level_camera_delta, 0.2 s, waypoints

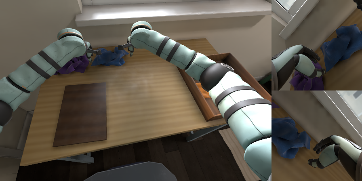R -7 422 514, -6 99 10, -18 -11 98, 28, tips 13 19 104, 18 60 105, 4 60 106. L -205 428 468, 1 99 11, 18 11 -98, 28, tips 13 -19 104, 18 -59 106, 4 -60 105. Base. Camera 492, 4 84 54, 100 -5 0

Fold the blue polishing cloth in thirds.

R500500500500500500501t500499499i500500500 L503500487500500500501t500499500 B512500500
